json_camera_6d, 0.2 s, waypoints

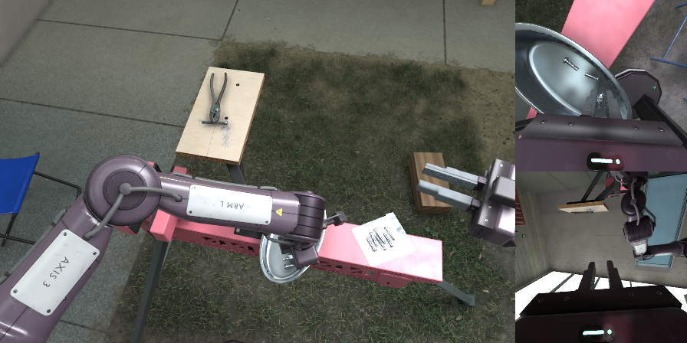R 264 12 552, -87 -34 35, -46 82 -34, 21. L 97 195 857, 6 49 87, 26 84 -49, 16. Camera 878, -6 -49 -87
{"right": {"position": [0.264, 0.012, 0.552], "rotation": [0.170, 0.460, 0.872, -0.456, 0.821, -0.344], "gripper": 0.021}, "left": {"position": [0.097, 0.195, 0.857], "rotation": [0.965, -0.253, 0.073, 0.255, 0.835, -0.487], "gripper": 0.016}}

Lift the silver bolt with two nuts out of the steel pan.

{"right": {"position": [0.264, 0.011, 0.553], "rotation": [0.172, 0.462, 0.870, -0.455, 0.821, -0.346], "gripper": 0.021}, "left": {"position": [0.096, 0.200, 0.865], "rotation": [0.965, -0.250, 0.078, 0.256, 0.834, -0.488], "gripper": 0.016}}
